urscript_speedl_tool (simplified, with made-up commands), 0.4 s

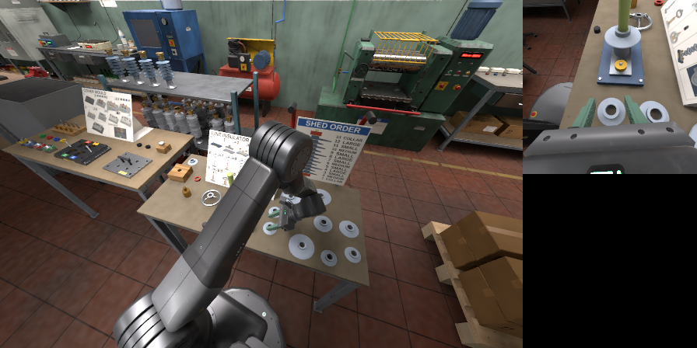R 39 705 400, -70 71 11, 15 0 99, 52. Base. Head -62 45. Camera 763, 0 71 71, 100 0 0

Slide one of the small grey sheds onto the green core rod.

speedl(in_tool([-0.047, 0.002, 0.046, 0.00, -0.02, 0.00]), a=5)
rq_move(134)
set_base([0.000, 0.000, 0.000])
set_head([0.00, 0.00])
